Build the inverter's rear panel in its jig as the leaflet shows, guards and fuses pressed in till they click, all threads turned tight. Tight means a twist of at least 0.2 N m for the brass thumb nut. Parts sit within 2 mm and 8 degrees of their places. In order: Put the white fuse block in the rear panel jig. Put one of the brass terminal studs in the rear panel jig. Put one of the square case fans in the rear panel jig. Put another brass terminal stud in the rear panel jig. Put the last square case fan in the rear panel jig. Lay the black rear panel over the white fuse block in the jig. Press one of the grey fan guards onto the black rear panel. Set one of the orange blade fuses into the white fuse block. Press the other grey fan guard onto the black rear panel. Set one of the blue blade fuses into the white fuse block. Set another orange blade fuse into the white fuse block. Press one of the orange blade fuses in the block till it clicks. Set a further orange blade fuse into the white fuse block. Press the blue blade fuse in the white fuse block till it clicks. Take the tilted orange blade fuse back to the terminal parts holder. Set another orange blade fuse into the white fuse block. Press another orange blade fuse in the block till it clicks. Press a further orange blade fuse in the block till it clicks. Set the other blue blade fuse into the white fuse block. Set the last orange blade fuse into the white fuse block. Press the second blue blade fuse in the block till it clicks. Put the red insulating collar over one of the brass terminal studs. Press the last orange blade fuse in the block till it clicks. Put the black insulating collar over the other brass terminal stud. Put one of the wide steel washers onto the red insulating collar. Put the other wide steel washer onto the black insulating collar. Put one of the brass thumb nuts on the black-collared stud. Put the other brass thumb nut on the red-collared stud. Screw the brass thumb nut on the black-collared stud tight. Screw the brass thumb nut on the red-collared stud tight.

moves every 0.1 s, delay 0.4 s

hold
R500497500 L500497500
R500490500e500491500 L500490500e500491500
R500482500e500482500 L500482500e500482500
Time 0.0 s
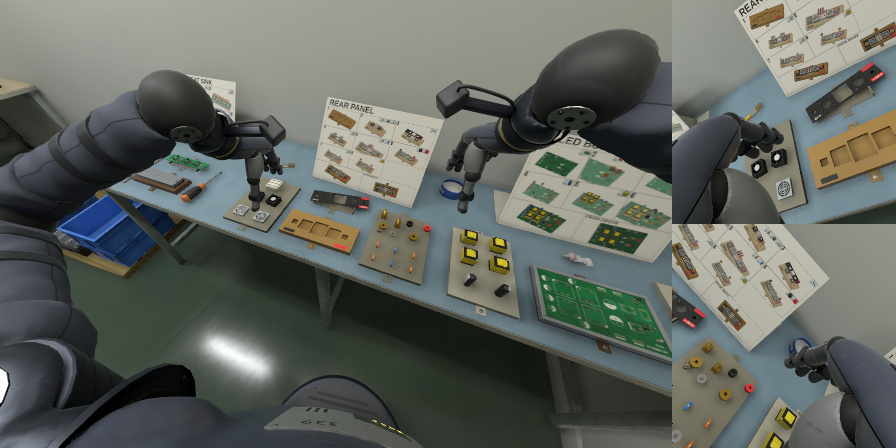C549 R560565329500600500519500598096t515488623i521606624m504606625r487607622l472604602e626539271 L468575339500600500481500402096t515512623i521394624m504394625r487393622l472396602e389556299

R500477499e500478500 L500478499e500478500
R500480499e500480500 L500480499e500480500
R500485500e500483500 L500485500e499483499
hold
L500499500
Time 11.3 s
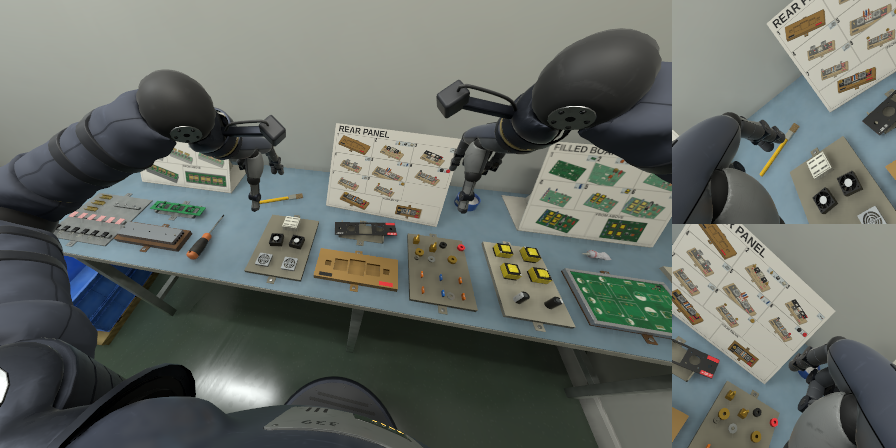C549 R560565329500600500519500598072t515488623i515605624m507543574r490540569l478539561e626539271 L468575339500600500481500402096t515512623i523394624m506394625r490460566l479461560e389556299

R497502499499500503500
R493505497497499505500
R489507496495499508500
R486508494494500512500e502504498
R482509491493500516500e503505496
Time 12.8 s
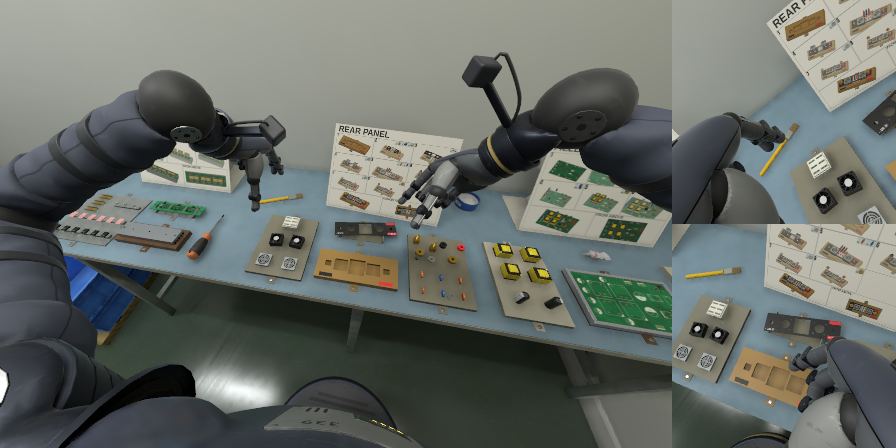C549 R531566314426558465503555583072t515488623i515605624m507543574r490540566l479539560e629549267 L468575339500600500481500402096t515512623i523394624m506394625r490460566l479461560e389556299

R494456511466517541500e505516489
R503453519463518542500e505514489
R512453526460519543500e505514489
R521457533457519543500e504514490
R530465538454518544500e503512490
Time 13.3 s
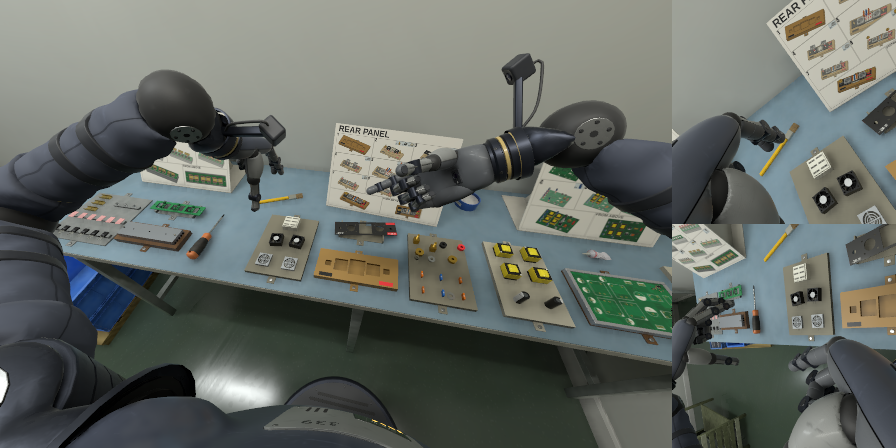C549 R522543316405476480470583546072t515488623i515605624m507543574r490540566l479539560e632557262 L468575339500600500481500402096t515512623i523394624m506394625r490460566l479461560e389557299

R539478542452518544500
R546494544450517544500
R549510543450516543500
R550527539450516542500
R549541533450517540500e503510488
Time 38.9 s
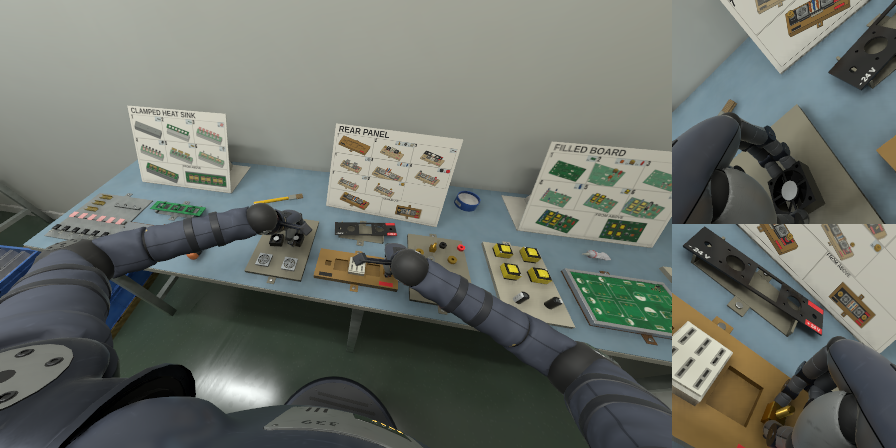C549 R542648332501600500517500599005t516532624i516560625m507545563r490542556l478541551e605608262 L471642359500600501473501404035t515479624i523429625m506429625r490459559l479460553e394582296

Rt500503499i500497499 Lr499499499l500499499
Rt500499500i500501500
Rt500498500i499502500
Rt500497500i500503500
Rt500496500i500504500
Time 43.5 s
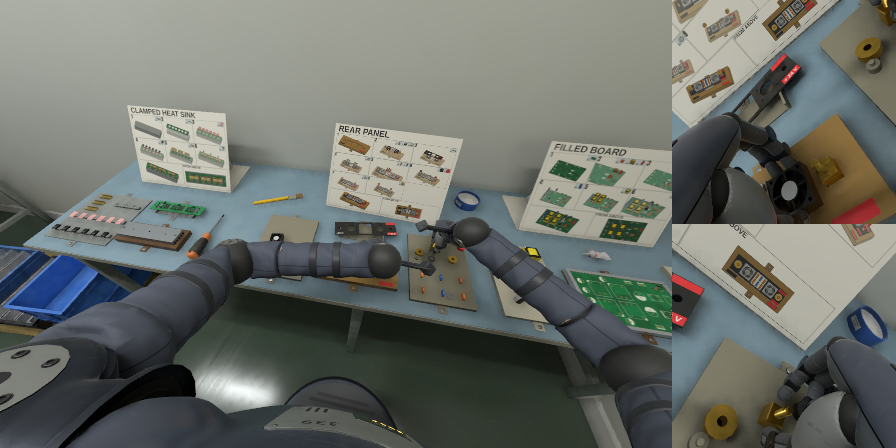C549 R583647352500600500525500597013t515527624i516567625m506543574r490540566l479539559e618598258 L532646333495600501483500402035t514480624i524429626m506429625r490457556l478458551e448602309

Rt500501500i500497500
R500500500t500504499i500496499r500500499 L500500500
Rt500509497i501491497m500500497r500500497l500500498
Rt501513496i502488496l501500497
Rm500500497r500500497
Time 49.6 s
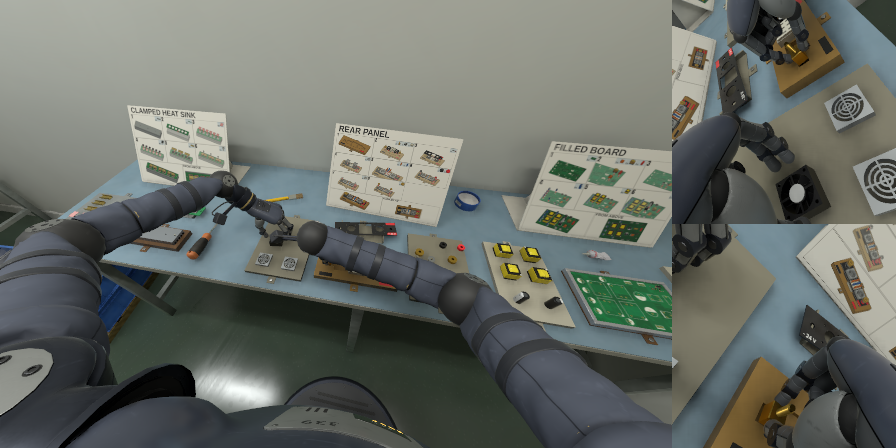C549 R497645340509599488519511598005t515533624i516561625m507545563r490543556l478542551e563599290 L454645361500600500400500505050t514485625i524421626m506421626r490460566l479461560e394575300

R503504497508500505500 Lt500496500i500507500m500506500
R503505496509500506500 Lt500496500i500507500m500506500
R502504497506500504500 Lt500500499i499502500m500501500
Lt500494499i499503499m500502499l500500499
Lt501488498i499505498m500503498r500500497l500500498
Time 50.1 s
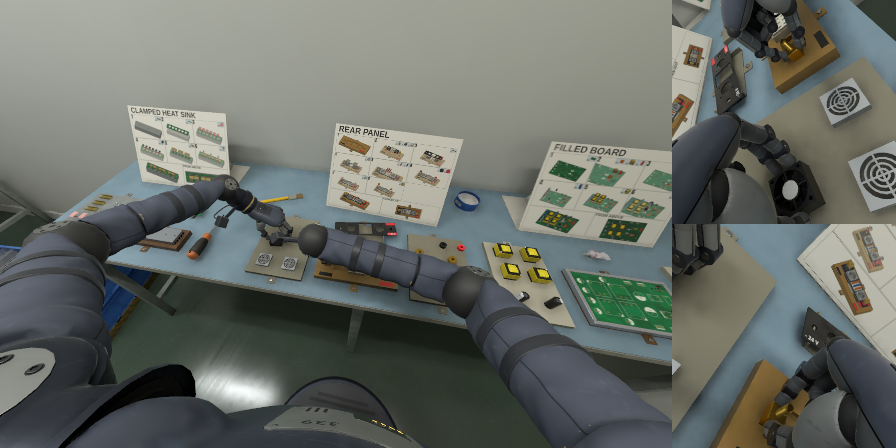C549 R497647340505600492518506598005t515532624i516560625m507545563r490543556l478542551e567597290 L454647361500600500400500505039t515481625i524427626m506427626r490460566l479461560e394576300

Lt501485498i499507498m500505498l501500497
Lr500500497
Lm499506498r500500497l501499497
L501497500i499508498
L500494500r500500497l500500498
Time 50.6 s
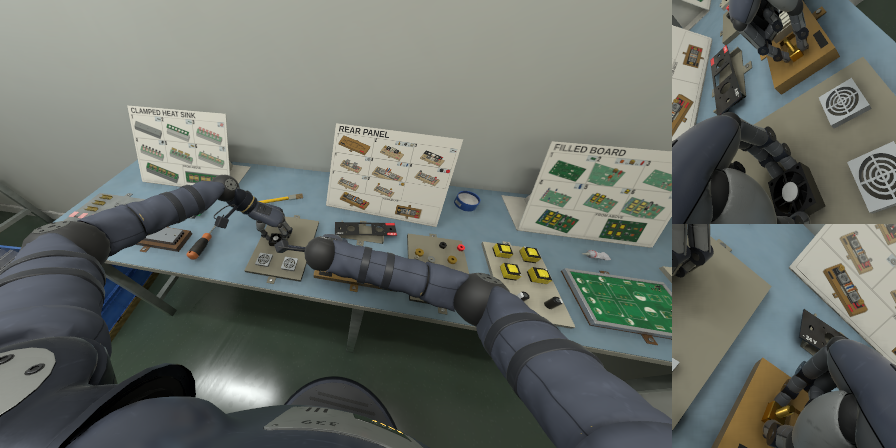C549 R498648339501600500518500598005t516532624i516560625m507545563r490543556l478542551e570599288 L454647361500600500400500505036t515480624i524430626m507429625r490460564l479461558e394576300

L500488500r500499497l500500498
L500484500
L501488501t501486497i500507499r500499497l500499498
L500495501
hold
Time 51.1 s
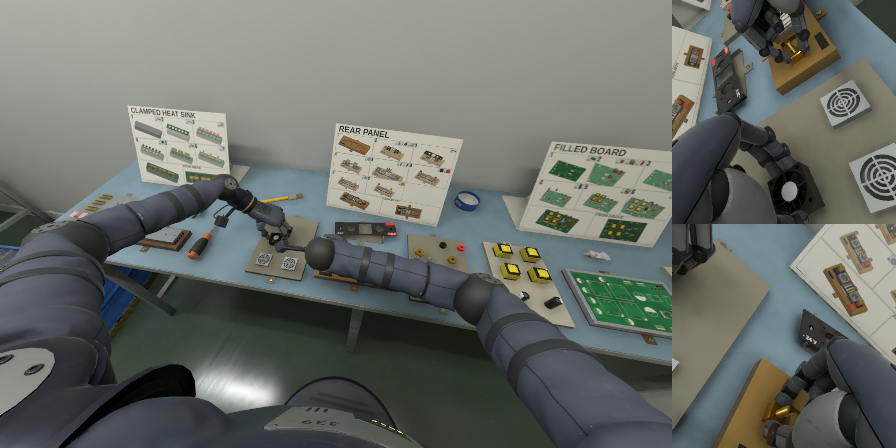C549 R498648339501600500518500598005t516532624i516560625m507545563r490543556l478542551e570599288 L454645361500600500400500505035t515480624i523430625m506429625r490460560l479460554e393575299

Lr500499499l500499499
Rt501510497i501491497
Rt500503499i500497499
Rt500499500i500501500 Lr499499499
Rt500498500i500502500
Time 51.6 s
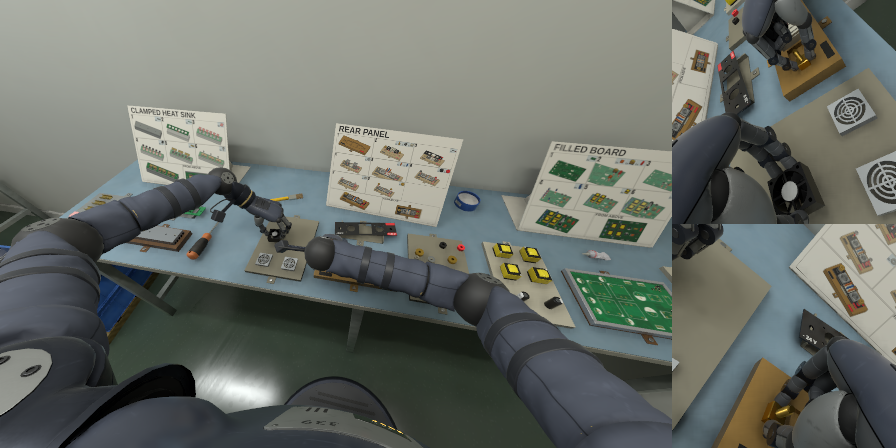C549 R498648339501600500518500598005t516532624i516560625m507545563r490543556l478542551e570599289 L454642361500600500400500505035t515480624i524430626m506429625r490458556l478459551e393574299

Rt500497500i500503500
Rt500496500i500504500
Rt500496500i499507500m500499505r500498504l501498502
Ri499507500m500499504l501498505
Ri499506500m500499508r500498507l501498505
Ri500504500r500500504l500499502
R500499500m500501504r500500503l500500502
R500491500m500500502r500500502l500500502
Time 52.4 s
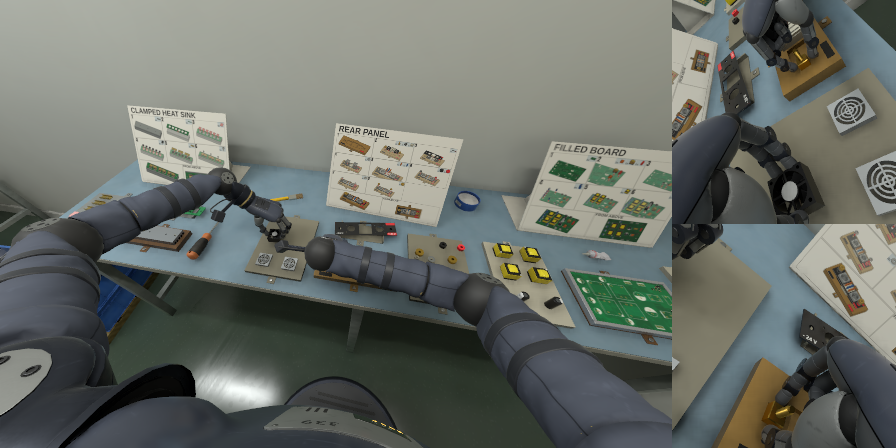C549 R498648339501600500518500598013t515527624i515566625m507544565r490542558l479540552e570599288 L454642361500600500400500505035t515480624i524430626m506429625r489457556l478458551e393574299

R501482500t500504499i500498500m500500502r500499503l500500503
R506478500500499500500t500509498i501492499m499500500r500499500l500500501
R513478501500498500500t500499500i500498500m500500502r500499502l500500502
R527482502500496500500t500500501i500499500m500500501r500500501l501500501e531489501
R541486502500493501500t499495501m500500502e545488495
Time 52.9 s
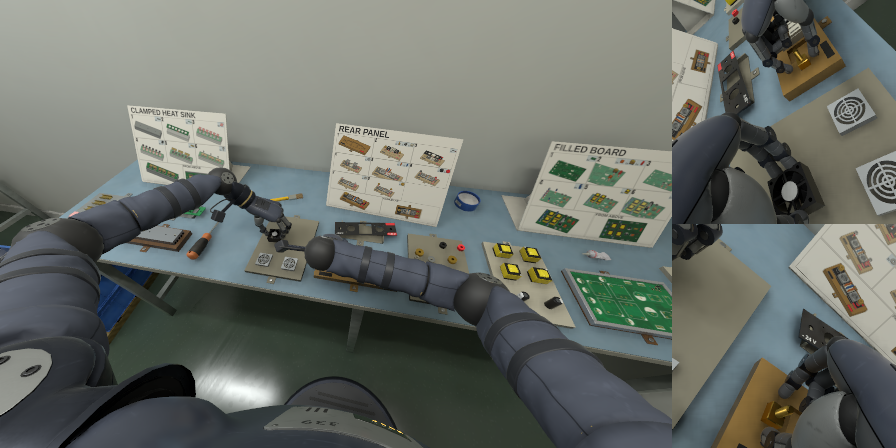C549 R498645339501600500518500598016t515526624i515571625m507543572r490541564l479539558e570598289 L454642361500600500400500505035t515480624i524430626m506429625r489457556l478458551e393574299

R550489503500492501500t500497500e552489489
R553491503500492500500e552489484
R553492503500491500500t500499500e551487480
R552493503500491500500e549485477
R553495503500491500500
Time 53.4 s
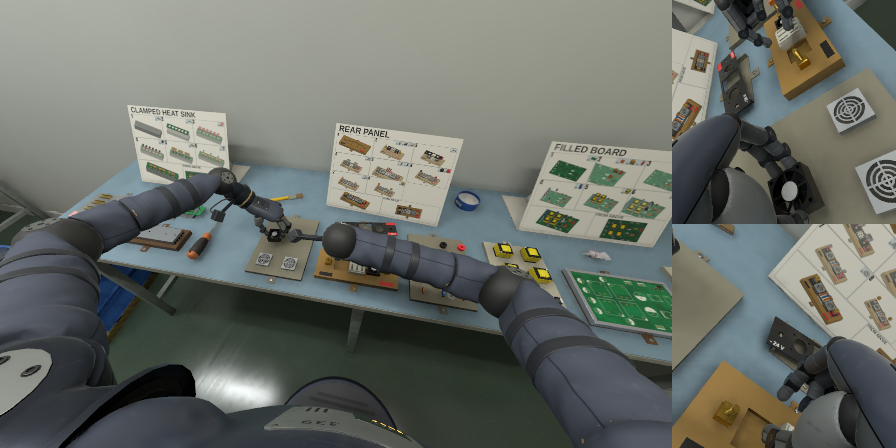C549 R514635340500600500509500600013t515527624i516568625m506543574r490540566l479539560e588593287 L454642361500600500400500505035t515480624i524430626m506429625r489457556l478458551e393574299

R553496503499491500500
R551497503499492500500
R546499503500493500500 Li499508498m500505499
R536502502500494500500
R525503502500496500500
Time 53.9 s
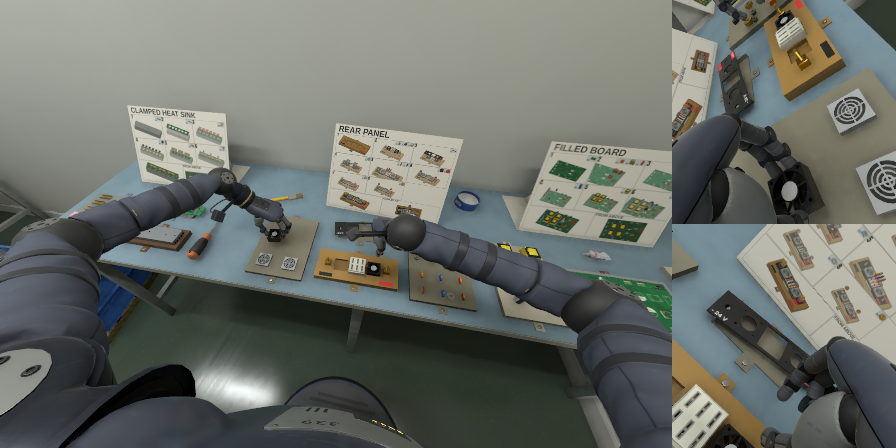C549 R540632342500600500494500600015t515526624i516568625m506543574r490540566l479539560e614585275 L454642361500600500400500505035t515480624i524430626m506429625r489457556l478458551e393574299

R513503501
hold
R500500499500500500500
hold
Ri499500500
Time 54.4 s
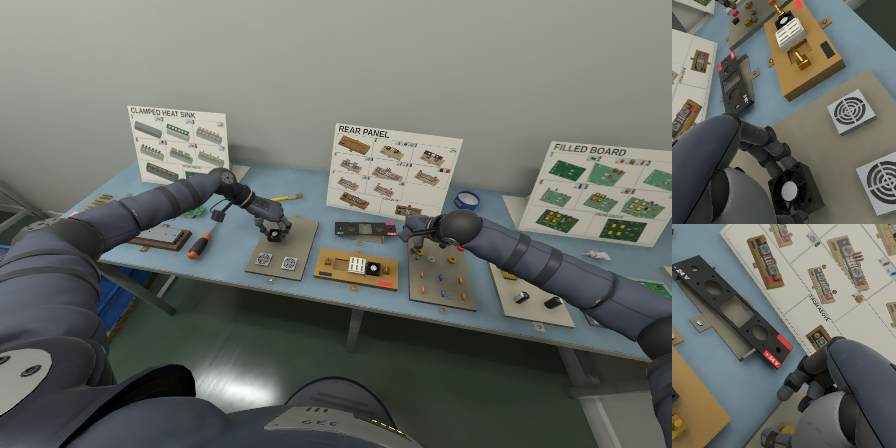C549 R559633343500600500483500599015t515526624i516568625m506543574r490540566l479539560e624581265 L454642361500600500400500505035t514480624i524430626m506429625r489457556l478458551e393574299

R500500500t500496501i500506502m500500504
Rt500485502i500516502m499503519
Rt500474501i506525501m498524541
Rt500471499i507525499m497555544
Ri506520497m501552528
Rt500487497i504511498m502533508
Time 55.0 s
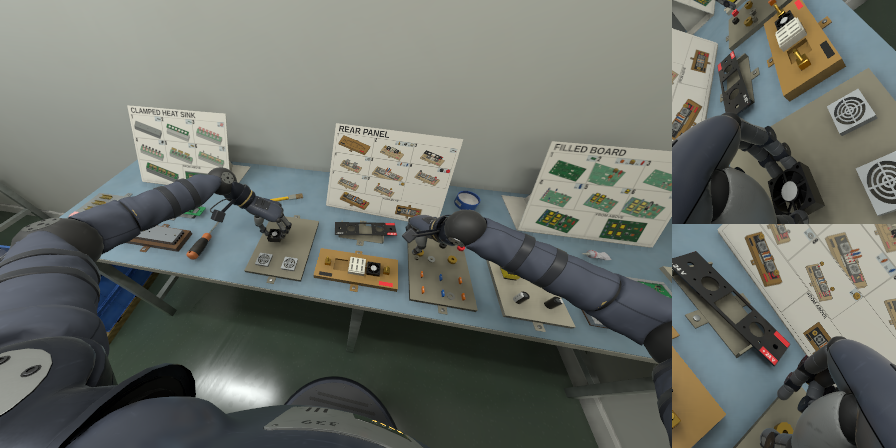C549 R559633343500600500483500599030t515517626i516579627m506544588r490540566l479539560e624581265 L454642361500600500400500505035t514480624i524430626m506429625r489457556l478458551e393574299

Rm502515500
Rt500496499i501503499m501509500
hold
hold
hold
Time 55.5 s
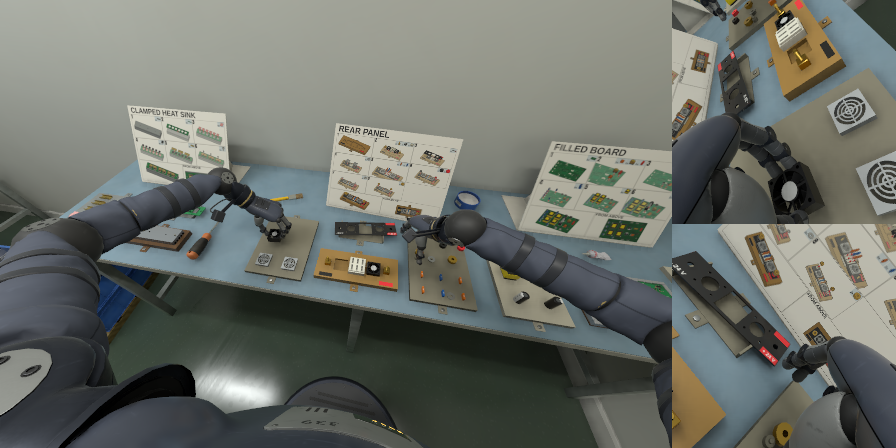C549 R559633343500600500483500599096t515489623i524605625m506602625r490540566l479539560e624581265 L454642361500600500400500505035t514480624i524430626m506429625r489457556l478458551e393574299

R507497496500497500500t500504501i500497500m500496500e507492495 L508493496500494500500
R515493492500493500500t500511501i500490500m500488500 L516487493501488500500
R525492487500489500500t500514501 L521486490501483501500
R532495482500486500500t500512501i500494499m500488500 L524489489501481501500e492489495
R536498481500485501500t500505500m500495500 L526492489501481500500
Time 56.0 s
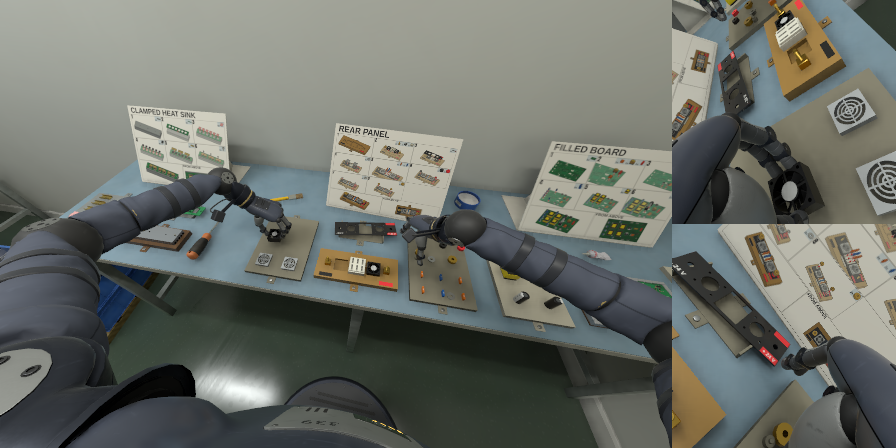C549 R560632342500600500482500598096t515489623i523601626m506605625r490540566l479539560e625580264 L455641360500600500400500501035t514480624i524430626m506429625r489457556l478458551e392573298

R537500481500485501500t500503500i500496500m500495500 L525494489501481500500
R535502482500485500500t500503500i500499500m500499500 L525495488501481500500
R531503483500486500500t500501500i500499500m500498500 L526495488501480500500
R524506486500489500500t500502500m500498500 L526496489501480500500
R518507491500493500500t500507500i500497500m500496500r500500498l500500498 L526497489501480500500t503486497
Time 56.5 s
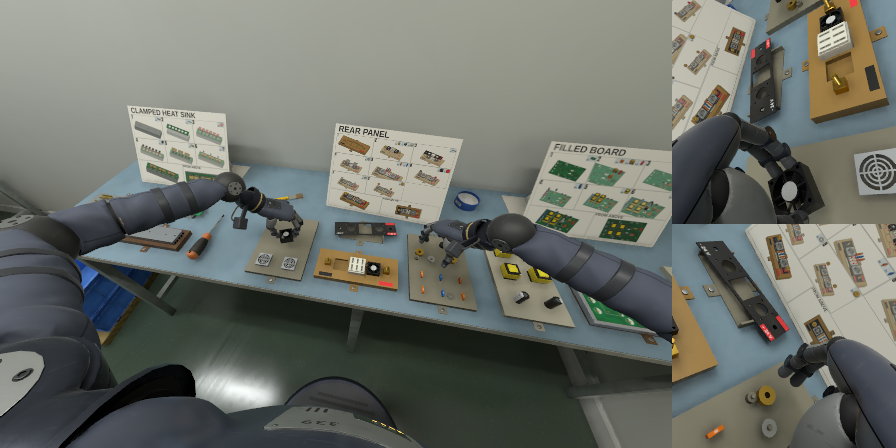C549 R577630334500600500458500591071t515504625i523591626m506590625r490540566l479539560e635572249 L467635355498600502405499469035t514480624i524430626m506429625r489457556l478458551e388569296

R509505496500496500500t500501500i500501500m500499500r500500501l499500500 L525499489501480500500
Rt500498500i500499500m500501500r500500501l500500501 L525499490501480500500
Rl500500501 L525500490500480501500
L525499490501480501500
L525501489501481501500
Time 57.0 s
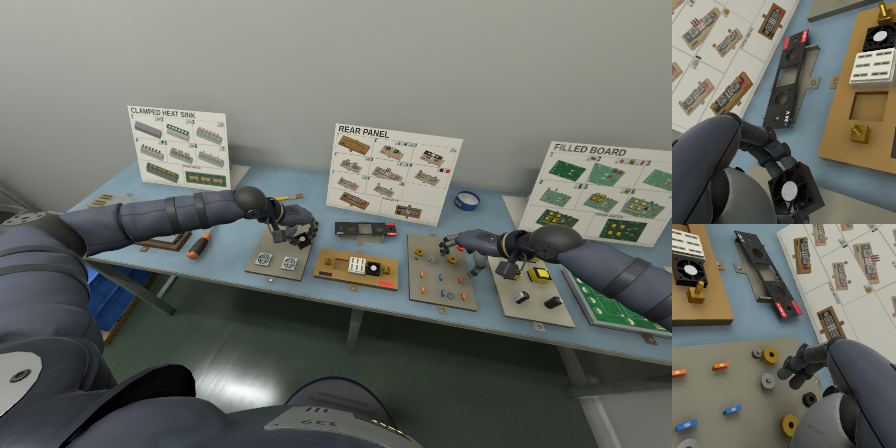C549 R588633328500600501443500582063t515509625i523588626m506587626r490540565l479539559e639568240 L481634349497600503422500437035t515480624i524430626m506429625r489457556l478458551e392571299

L526502489501481501500t501487498e530516516
L526504489501480501500
L525506490501480501500
L525511489500481501500
L524515490500482501500
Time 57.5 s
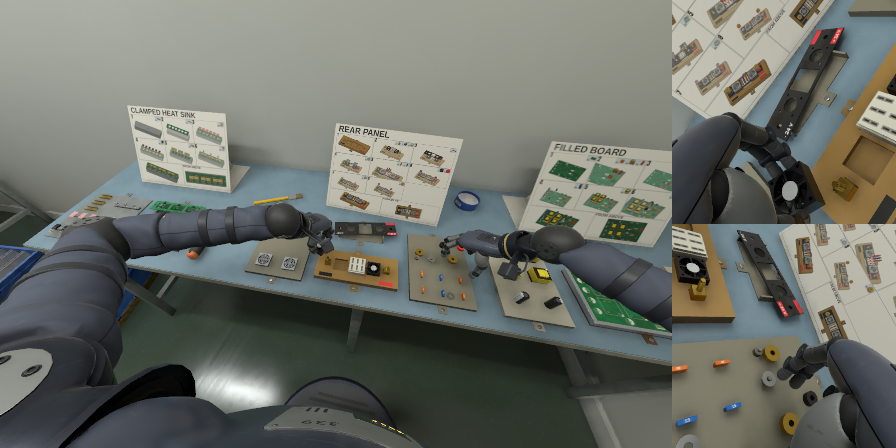C549 R588633328500600500443500582068t515506625i523588626m506588625r490540566l478539560e639568240 L496634343495600503453500412035t516480624i524430626m506429625r489457556l478458551e405580307

L517519492500487501500
L509520496500493501500t500486497m500505499
L503514498e507505500
hold
hold
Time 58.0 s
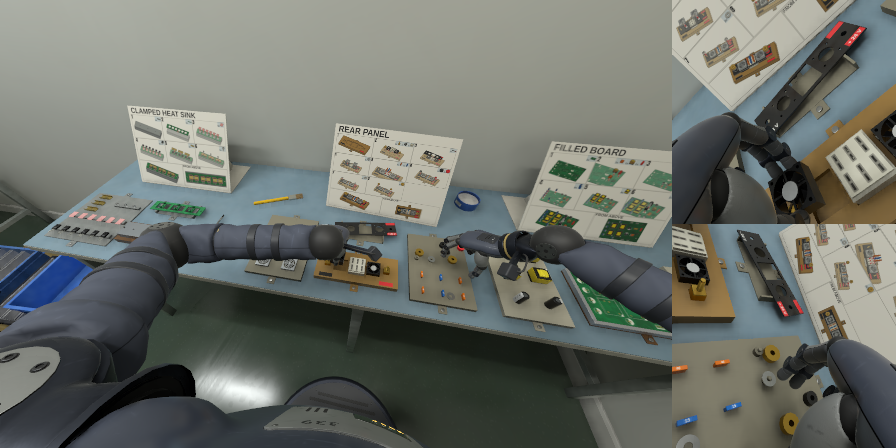C549 R588633328500600500443500582068t515506625i523588626m506588625r490540566l478539560e639568240 L507642338493600501481500402035t515480624i524430625m506429625r489457556l478458551e423591311

L500499500500500500500
hold
hold
hold
L500502500500499500500
L500504500
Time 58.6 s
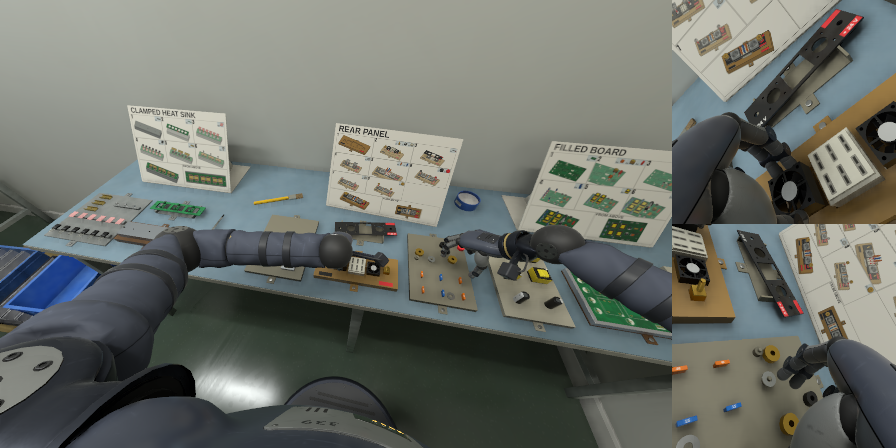C549 R588633328500600500443500582068t515506625i523588626m506588625r490540566l478539560e639568240 L508644338492600501482500402035t514480624i524430625m506429626r489457556l478458551e426593311

L500504500500499500500
L500503500
L501502500
L502501499
L501501499500500498500
L500502500500500497500
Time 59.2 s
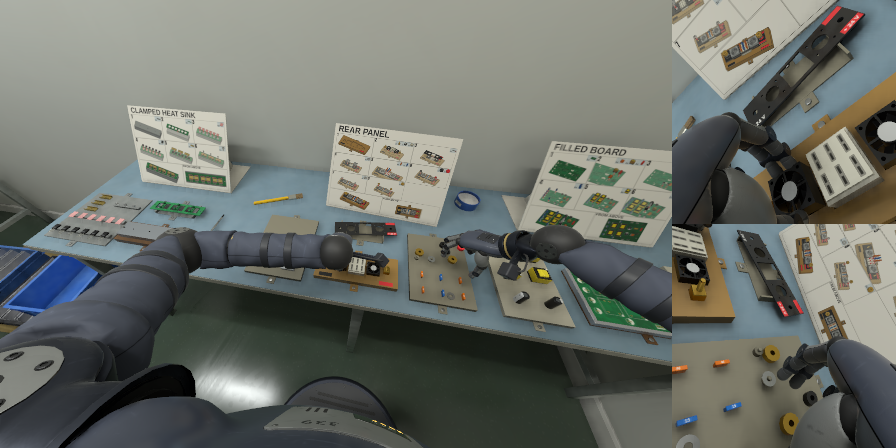C549 R588633328500600500443500582068t515506625i523588626m506588625r490540566l478539560e639568240 L508646338492600501484500401035t514480624i524430625m506429626r489457556l478458551e426593311

L498503500499500495500
L497504500499500494500
hold
Lt503486497m500506498
L500500500
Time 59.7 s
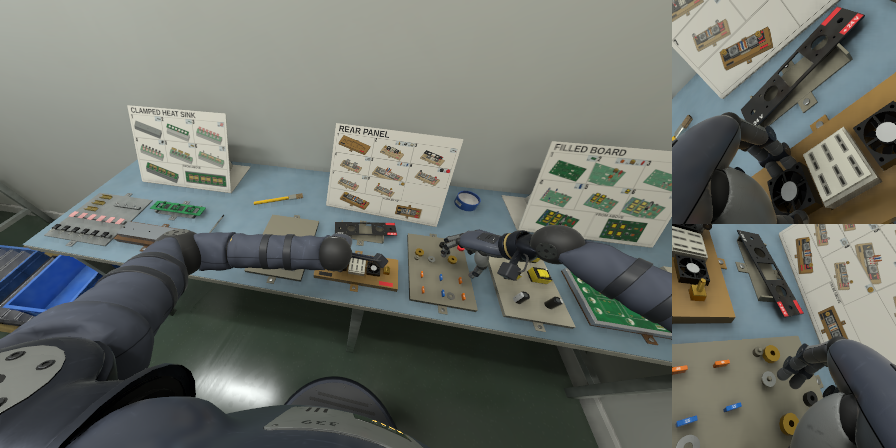C549 R588633328500600500443500582068t515506625i523588626m506588625r490540566l478539560e639568240 L508647338498600500484500401035t514480624i524430625m506429626r489457556l478458551e424594310

hold
R499500501 Lt502490499i499506499m500504499
R492498506500503500500 Lt500497500i500502500m500501500
R482497514500506500500 Lt500501500i500499500m500499500
R472499522500508500500 Lt500502500i500498500m500498500
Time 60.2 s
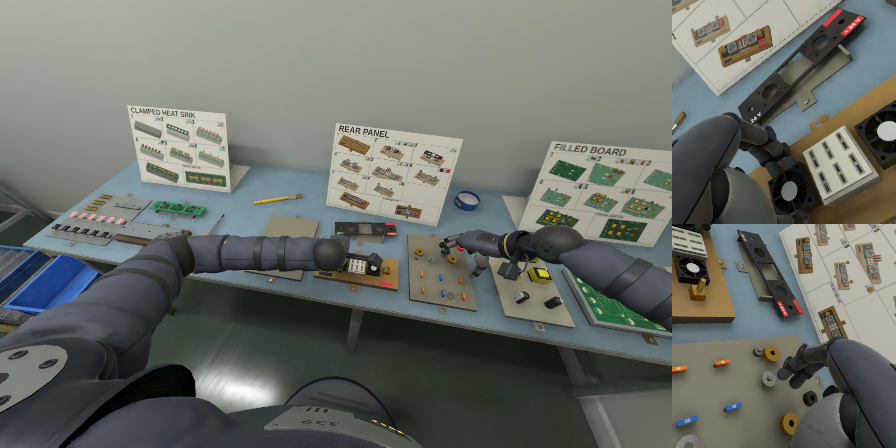C549 R588633328500600500443500582068t515506625i523588626m506588625r490540566l478539560e639568240 L508647338500600500484500401035t515480624i524430625m506429625r489457556l478458551e422594309

R464502529500510500500e484512537 Lt500503500i500497500m500497500
R460503532500512500500 Lt500504500i500496500m500496500
R459504533501513500500 L500499500t500504500i500494500m500494500r500500503l500501502
R458506533501513500500 L499492500t500502500r500501504l501502505
R458506533501513500500 L497483501500501500500r500502507l500501504
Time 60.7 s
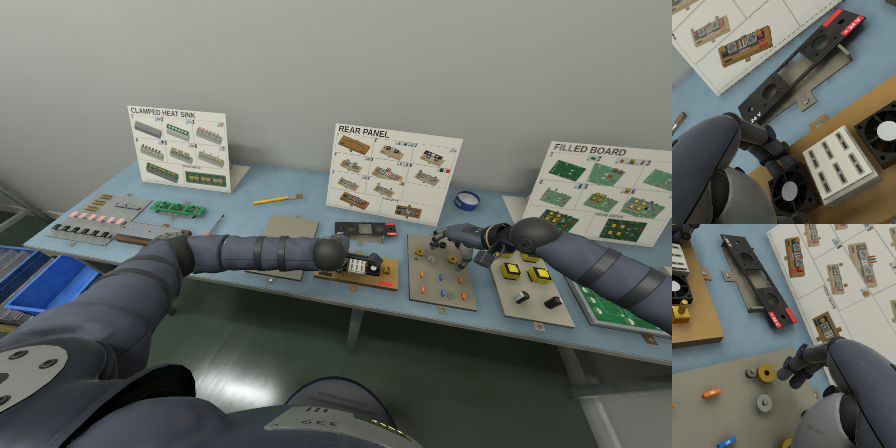C549 R577633337500600500453500588068t515506625i523588626m506588625r490540566l478539560e634572251 L508647338500600500484500401040t514482624i524427626m507427626r489457556l478458551e422595309

R458507533501513500500 L487480504500506500500t501500500r500501504
R458508533501513499500e459513538 L475481507500511499500r500499503l500500502
R458509532500512499500e456510536 L465484509499514499500r500500502
R459510532501512500500e453510532 L460487510499516500500l501500502
R461513530501512500500e451510527 L459489511500517500500r500500502
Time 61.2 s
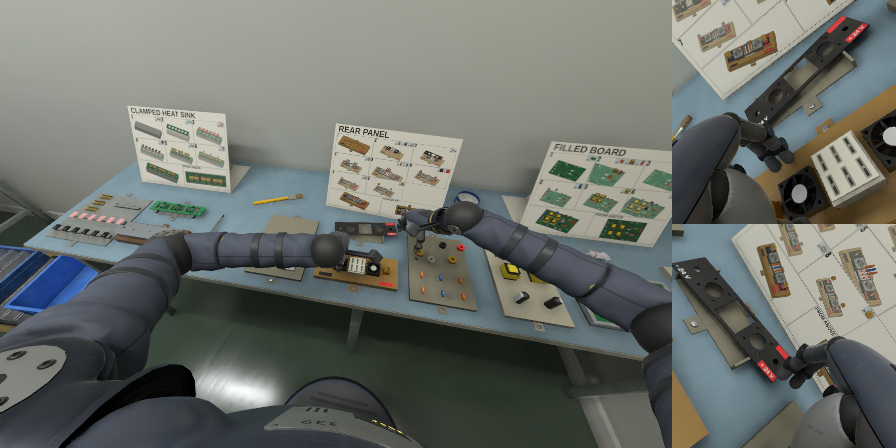C549 R555636355499600501475499597068t515506625i523588626m506588625r490540566l478539560e617582273 L505642338500600500480500402050t515486624i524421626m507421626r490459562l478460556e419592309

R466514527501511500500e452508523 L459490511500518500500r500500502l501500502
R475514520501508500500 L459492511500518500500
R484514513500505500500 L458494511500517500500r500501501
R493510506 L459495510500517500500l500501501
L459495511500517500500
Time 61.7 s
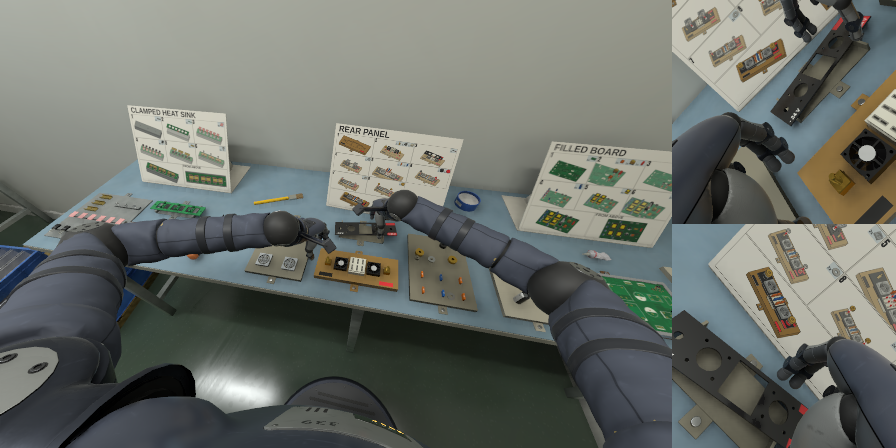C549 R533642372500600501498499600068t515506625i523588626m506588625r490540566l478539560e593587289 L483635344500600500449500414050t515486624i524421626m507421626r490459566l479460559e396577300

R501500500 L460496511500517500500
L462497511500517500500
L469500508500514499500
L478502506500510499500
L489502503
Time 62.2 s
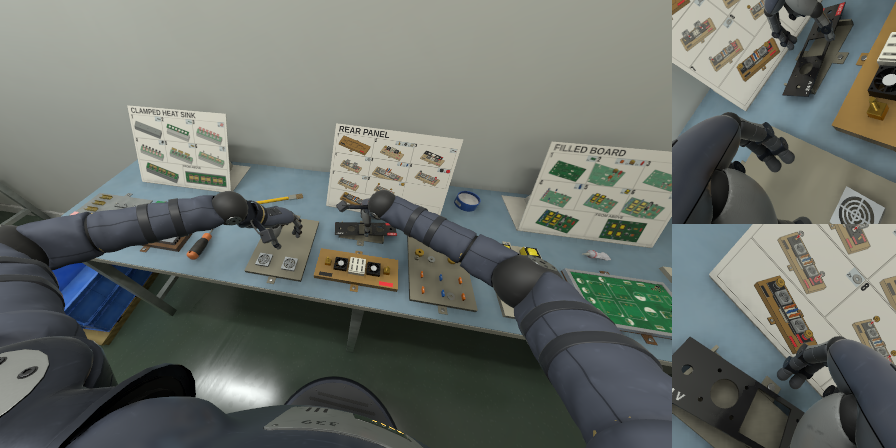C549 R530646375500600501501499600068t515506625i523588626m506588625r490540566l478539560e585588291 L463632350500600500427500431050t515486624i524421626m507421626r490460566l478461560e382566288

hold
hold
hold
hold
Li499498500m500501499
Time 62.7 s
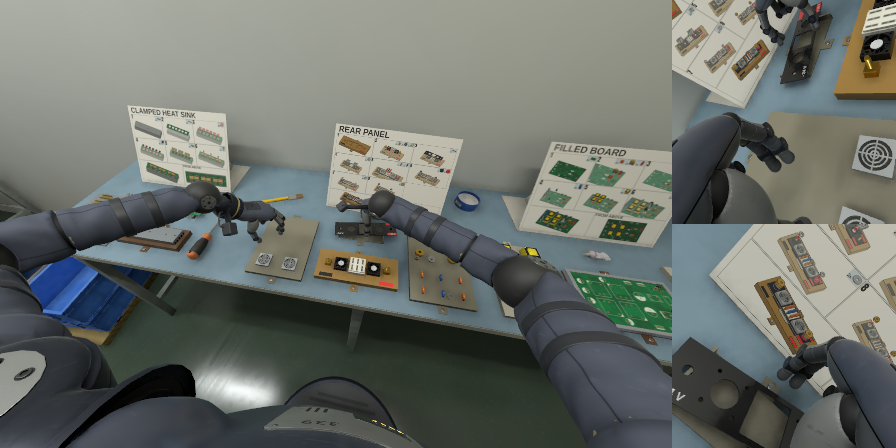C549 R529646375500600501501499600068t515506625i523588626m506588625r490540566l478539560e585588291 L453633353501600500418501443050t515486624i524421626m507421626r490460566l478461560e379564285

Lt500506501i498492501m499511495
Lt500515501i495482501m498526480
L500500500t500522499i493478498m499532462
Lt500520498i494483497m501522458
Li496491497
Lm501501489
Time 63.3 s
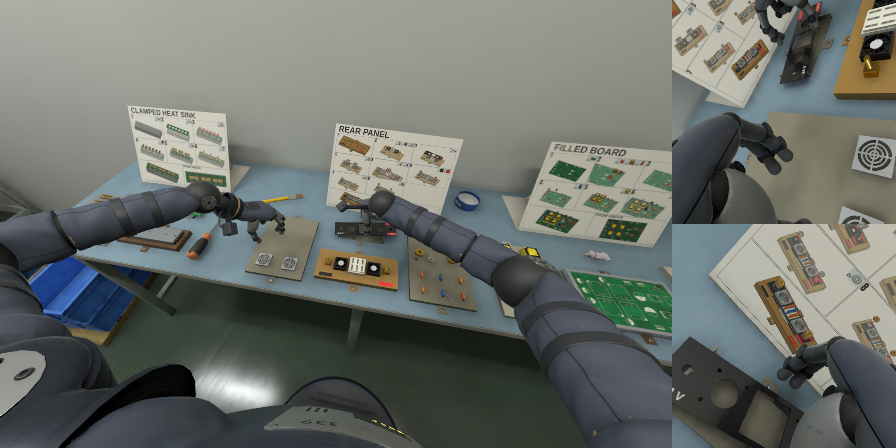C549 R530646375500600501501499600068t515506625i523588626m506588625r490540566l478539560e585588291 L453633353500600500418500443054t515492625i522411627m505435618r490460566l478461560e379564285

Lm500500496
hold
hold
hold
hold
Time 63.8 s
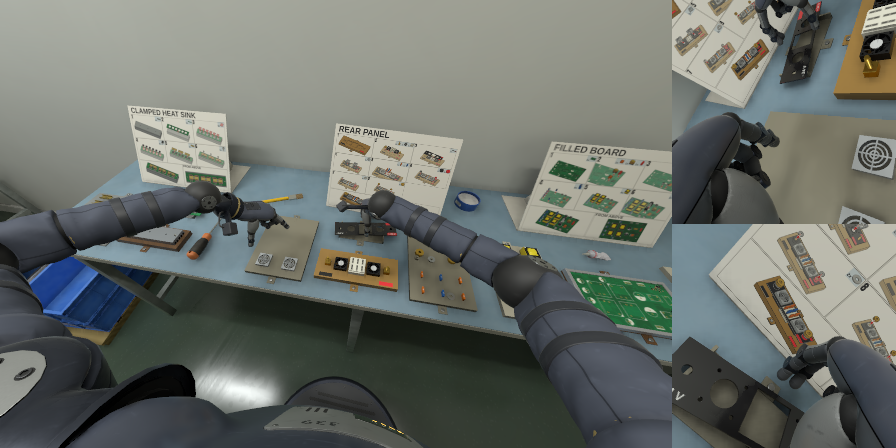C549 R530646375500600501501499600068t515506625i523588626m506588625r490540566l478539560e585588291 L453633353500600500418500443072t515512623i515394624m506456575r490460566l478461560e379564285

hold
R500503500 L498502497500495500500t500490502i500511502
R501507500 L497503494500489500500t500484501i500518499
R501510500 L496505493500486500500t500485499i500516497
R500510499 L496506494500486500500t500490494i500512487
R499508499 L496507494500486501500t500490487i501510484
R500505500t500503500i500498500m500496500 L496507494500486501500t501490484i500503492
Rt500504500i500497500m500495500 L495507493500486500500t500495491i500503495
R500501500i500497500m500495500 L495507493500486500500t499499498i499501500
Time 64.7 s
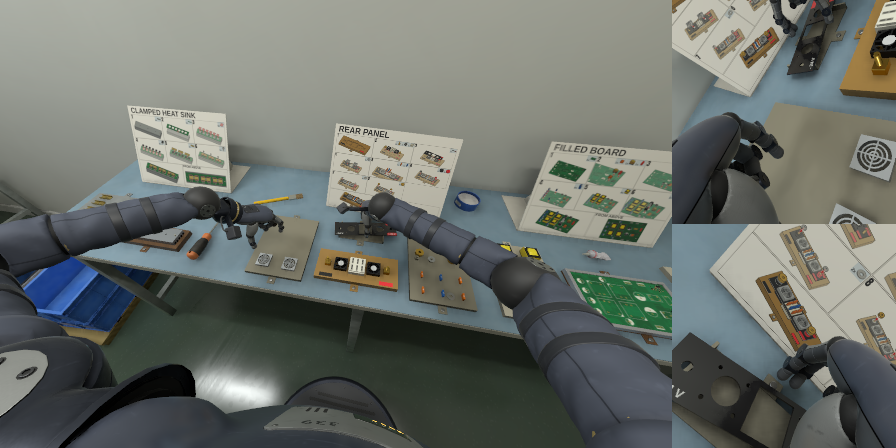C549 R530649375500600501501499600068t515506625i523588626m506588625r490540566l478539560e584590291 L452634351500600500428500431046t515496624i515413622m506456575r490460566l478461560e378563282

Rt500504500i500497500m500495500 L496508493500487500500t499498501i500504498m500500498r500500499l501500499
Ri500497500m500495500 L497508494500487500500t500498498i500500499m501500500r501500500
Rt500503500i500497500m500495500 L496509495500486500500t500499500i500501499m500500499r500500499e500501500
Rt500499500i501496500m500500499 L496510494500486500500t500497500i500503499m500500498r500500497l500499498
Ri501496500 L497511494500486500500t501495499i501505498m500500497l500500497
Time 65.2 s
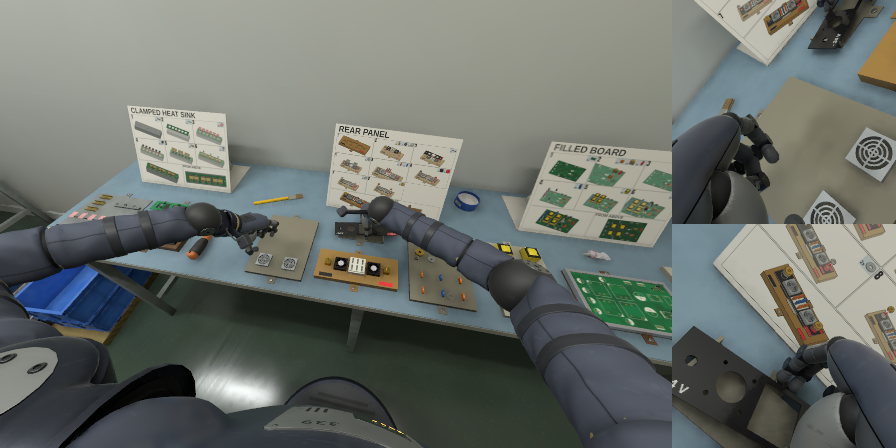C549 R530651375500600501501499600060t515509625i523585626m506583626r490540566l478539560e584591291 L449638347500600500448500415032t515486610i516422609m506456574r490460566l478461560e376564279

Ri500495500 L497513493500486500500t501500498i500499500m500500501r500500501l500500501
Ri500499500 L497515494500488500500l500500502
Rt500505499i500499499m500498500r500500499 L497515496500491500500t500503499l500500502
R500497500t501510499i500498499m500496500r500500497l501500498 L498510498m500500501l500500501
R500494500t501511500i499496500m500495500
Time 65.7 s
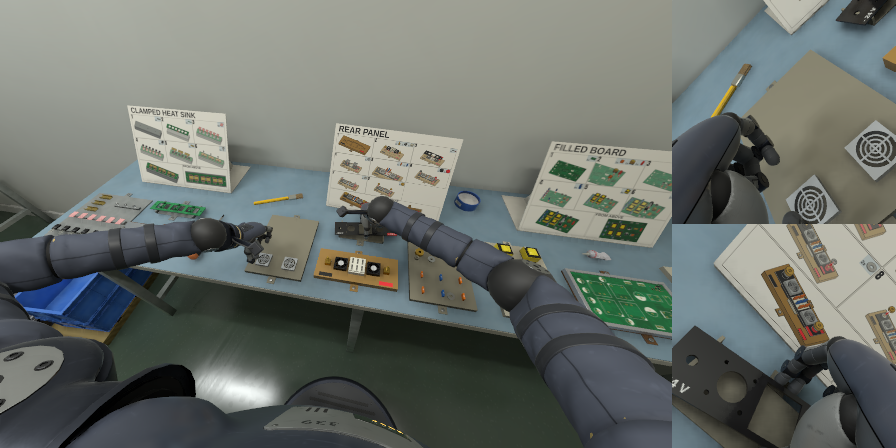C549 R530651375500600501501499600057t515509625i524580626m506581625r490540566l478539560e584591291 L447644344500600500471500404025t516481608i517426607m506456571r490460563l479461557e377566279

R500488500t500510500i499493500m500494500r500500497l501500497
R501484500r500500497
R500488500t500510499m500494499r500500497l501500497
Rr500500497 L500500500500499500500
hold
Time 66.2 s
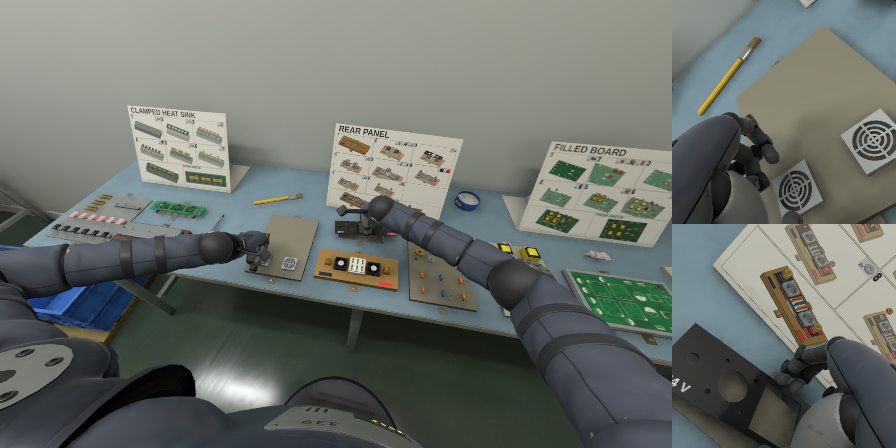C549 R530648375500600501501499600054t515511625i524580626m506580625r490540563l479539557e585590291 L446649342500600500482500402029t516484607i516423608m506456574r490460566l478461560e377569280

Rt501511499r500501497l500500498
R500498498
R498493491501502499500 L500503499
R496489481501503499500t500510499i500495499m500496499r499501498l500501499 L500507499
R492488468500504499500l500501499e512500495 L500509500
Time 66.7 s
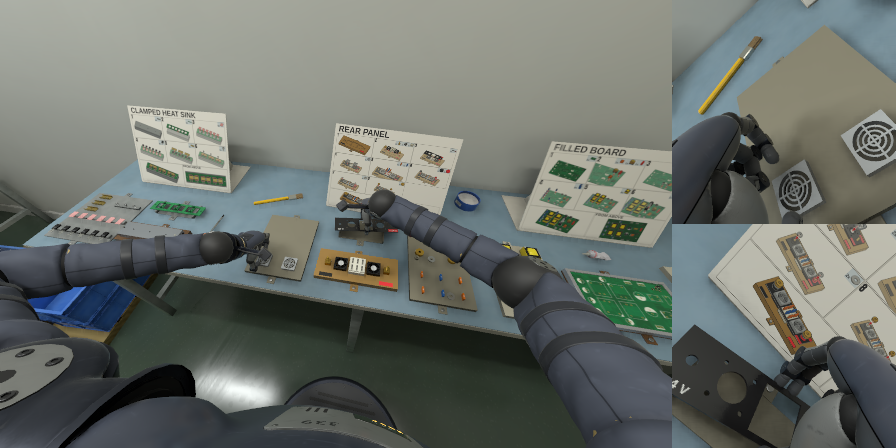C549 R530645375500600501501499600054t515510624i524579626m506579625r490540559l479539554e585589291 L446649342500600500482500402029t516484607i516423608m506456574r490460566l478461560e378569280

R489489458500505499500t500509500e512502494 L500510500
R487492452500506498500r500502499l500501499e509506493 L500508499
R487495449499506498500e504509493 L500505499t500496499i500505499
R487497451499506498500l500501499e500510494 L500502500t501495499
R488500455499505498500t501509499l500501500e497510495 L500501500t501494500i501505500
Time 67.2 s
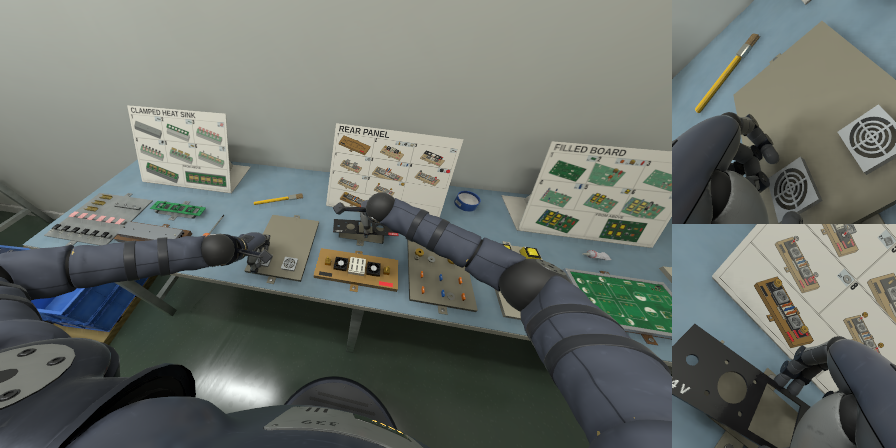C549 R527641365501600502506498600054t515510624i524579625m506579625r490541557l479540552e590589289 L446652343500600500482500402029t516484607i516423608m506456574r490460566l478461560e378570280

R490504465499504498500 Lt500501500i500501500
R494506478499503499500 Lt500499499i501502499m500500499r500500499l500500499
R497505489 Lt500497499i501504498m500500497r500500497l501500497
R499502496
Lt500496499i500504499m500500497r500500497l501499497
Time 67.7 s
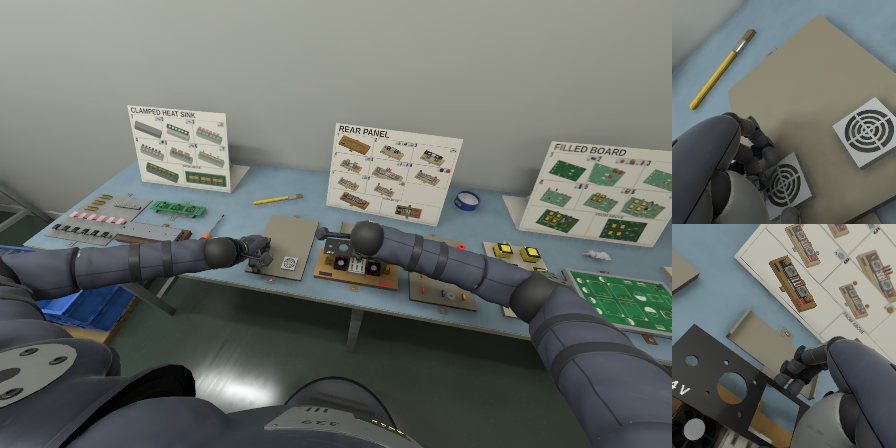C549 R521638340504600502516497599054t515510624i524579625m506579625r490543556l478542551e591594286 L446654342500600500482500402024t517480607i516426608m506456574r490460566l478461560e378571281

Lm500500497r500500497l501500498
Lm500500497l500500498
Lm500500497r500500497l500500498
L500499500
L500497500m500500497r500499497l500499498
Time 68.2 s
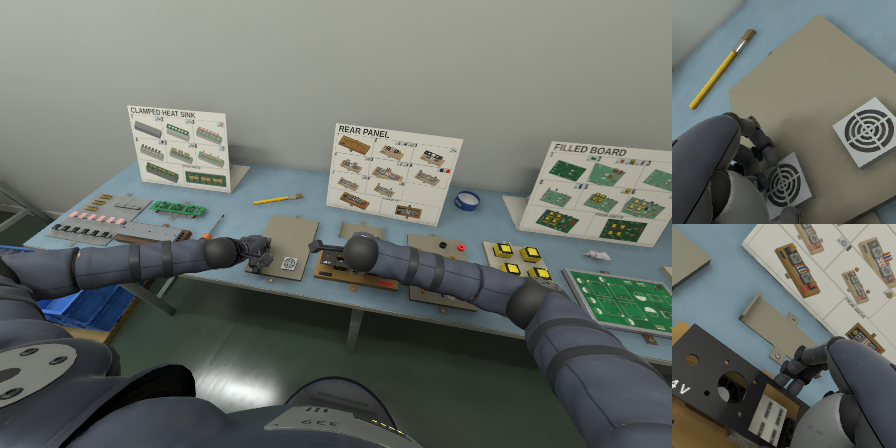C549 R520640336505600501518498598054t515510624i524579625m506579625r490543556l478542551e590596285 L446654342500600500482500402023t516480606i517427607m506456571r490460562l479460556e378571281

L500495500
L500494500
L500492500m500499498r500499499l500499499
L500491500
L500491500
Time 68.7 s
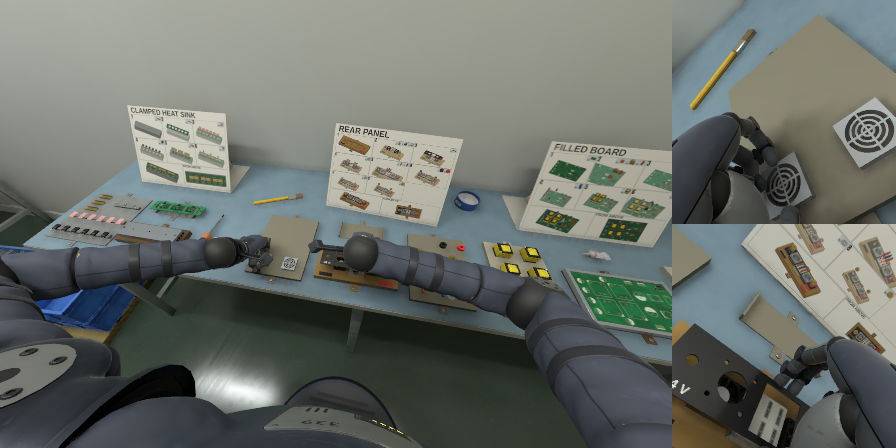C549 R520640336505600501518498598054t515510624i524579625m506579625r490543556l478542551e590596285 L446653342500600500482500402023t516480606i517427607m506456566r490460558l479460553e378571280

L500493500r499499499
L500496500
hold
hold
R500502500500500499500
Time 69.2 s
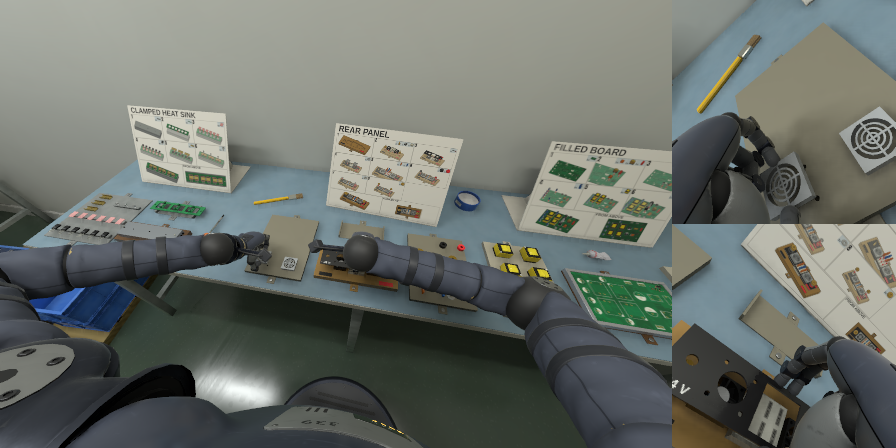C549 R520640336505600501518498598054t515510624i524579625m506579625r490543556l478542551e590596285 L446649342500600500482500402024t516480606i517427607m506455564r490458557l478459552e377569280

R500503501499501499500
R500503501
R500502500
hold
R499501500
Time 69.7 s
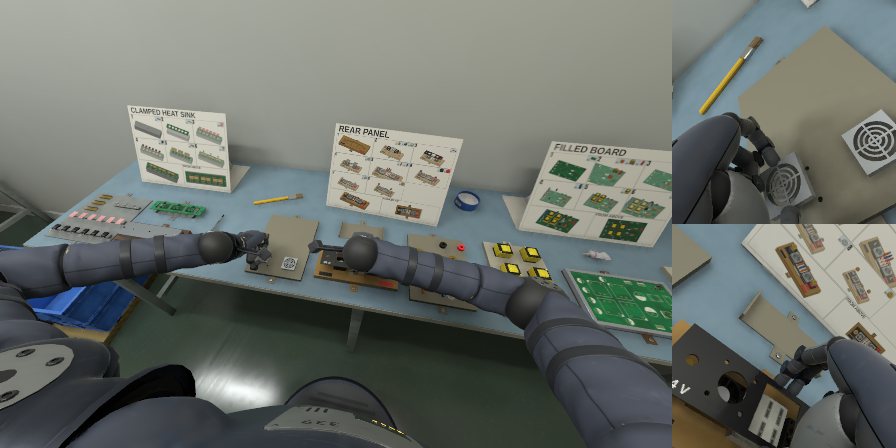C549 R520641336506600500519499598054t515510624i524579625m506579625r490543556l478542551e589596285 L446648342500600500482500402024t516480606i517427607m506455564r490458557l478459552e377569280

hold
R501501501
hold
R502500499
R501500498
